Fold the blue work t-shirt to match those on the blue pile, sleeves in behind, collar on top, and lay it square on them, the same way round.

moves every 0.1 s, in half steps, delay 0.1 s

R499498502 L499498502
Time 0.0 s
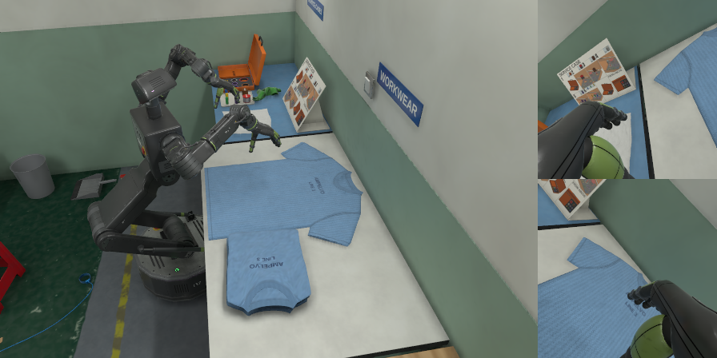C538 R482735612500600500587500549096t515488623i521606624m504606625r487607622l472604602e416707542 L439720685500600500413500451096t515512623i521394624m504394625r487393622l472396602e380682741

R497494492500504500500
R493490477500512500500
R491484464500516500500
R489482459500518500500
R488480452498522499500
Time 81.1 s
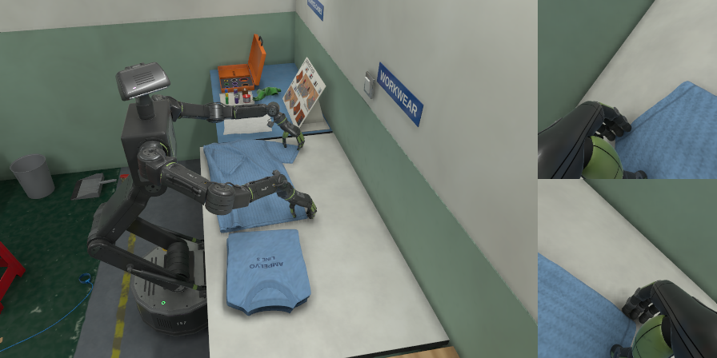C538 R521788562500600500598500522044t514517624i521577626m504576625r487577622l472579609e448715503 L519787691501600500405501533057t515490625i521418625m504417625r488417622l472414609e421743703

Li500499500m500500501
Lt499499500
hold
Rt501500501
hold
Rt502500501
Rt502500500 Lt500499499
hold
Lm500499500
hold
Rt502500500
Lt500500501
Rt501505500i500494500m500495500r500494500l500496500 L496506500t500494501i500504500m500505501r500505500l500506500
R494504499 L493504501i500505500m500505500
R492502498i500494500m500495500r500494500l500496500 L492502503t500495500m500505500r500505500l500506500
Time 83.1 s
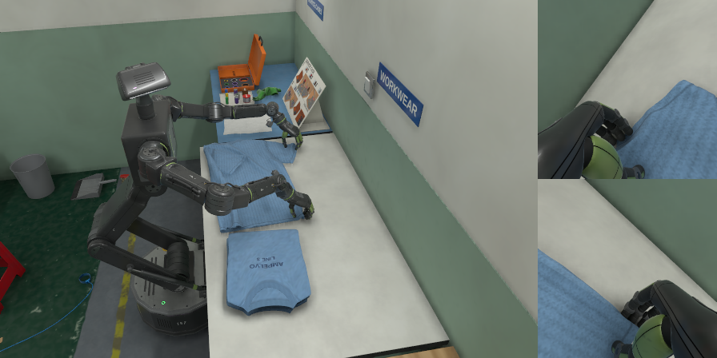C538 R520788562500600500598500522028t515523624i521565626m504567625r487566622l472571609e447715502 L517787691501600500405501533041t515482625i521425625m504426625r488426622l472426609e419744704

R492502498t500504500i500494500m500494500r500494499l500495500 L492502503t500496500i500505500m500505500r500505500l500505500
R492502498t501504500i500494500m500494500r500494499l500494500 L492502503t500495500i500506500m500505500r500505500l500505500
R492502498t501504500i500494499m500494499r500494500l500494500 L490502502t500495500i500506500m500505500r500505500l500505500
R492502498t501505500i500493499m500494499l500494500 L490502502t500495500i500506500m500505500r500505500l500505500
R492502498t500505500i500494500m500495500r500495500l501494500 L491502505t500495500i500506500m500505500r500505500l500505500
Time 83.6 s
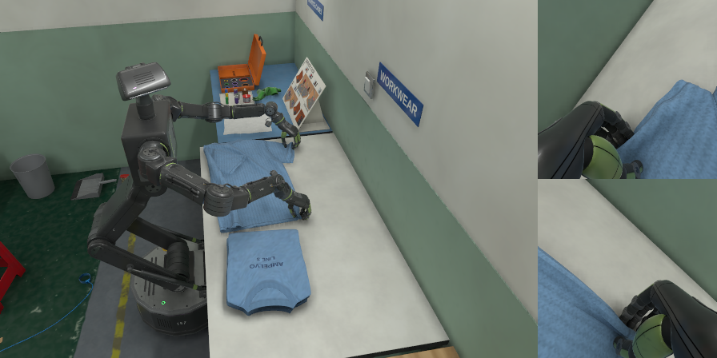C538 R518788562500600500598500522014t515528624i521556626m504558625r487556621l472562610e447715501 L516787692501600500405501532027t515476625i521433626m504434625r488434622l472434609e418744705

R492502498t500505500m500496500r500494500l501494500 L491502505t500494500i500506500m500505500r500505500l500505500
R492502498t501505500i500494499m500495500r500494500l500494500 L490502502t500494500i500506500m500505500r500505500l500505500
R490502497t501505500m500495500r501495500l500494500 L490502502t500494500i500506500m500505500r500506500l500505500
Rt501506500m500494500l500494500 L492502503t500494500i500506500m500505500r500506500l500505500
Rt500507500m500495499 L492502503t500494500i500507500m500505500r500506500l500505500
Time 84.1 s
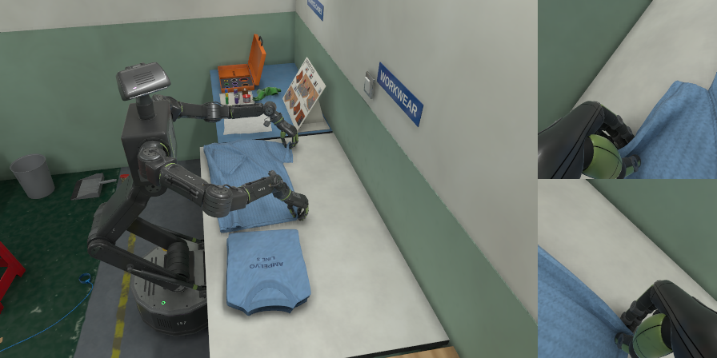C538 R517788562500600500598500522002t515534625i521550626m504551626r487548622l472552610e446715500 L514787693501600500405501532010t515467625i521442626m504442625r488443622l472443609e416745707

Rt501512497i499494498m500496498 L490502502t500493499i500507499m500505500r500506500l500505500
R495504497t503526489i498485493m501491495 L490504502t500493499i500508498m500505500r500506500l501505500
Rt505539480i497478489m502487493 L492504503t500493499i500507498m500506500r500505499l501504500
Rt505540479i497477488 Lt500497499i500503499m500506499
L495502502t500493498i499504499m500502499
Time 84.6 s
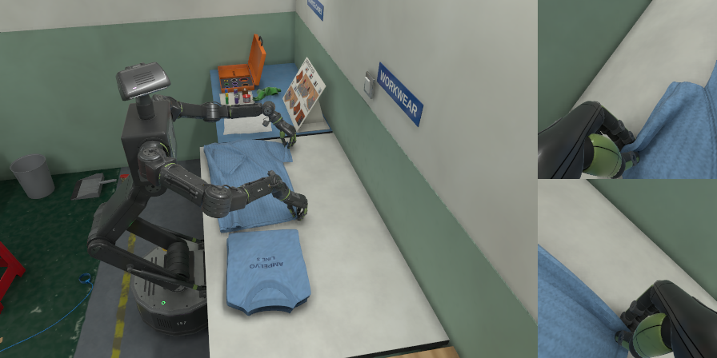C538 R516788561500600500598500522000t515536625i522550625m503549626r488547622l472549610e446715500 L513787693501600500405501533001t515464625i521448626m504448626r488451622l473450609e415745707

R498502499 L495502502t502477492i498512495m500506496r500501500
R498500499 Lt504465484i498519492m501509495
L496500500t505459478i498523489m501511494
R496498498 L497498501
R496496498 L497496501
R498496499
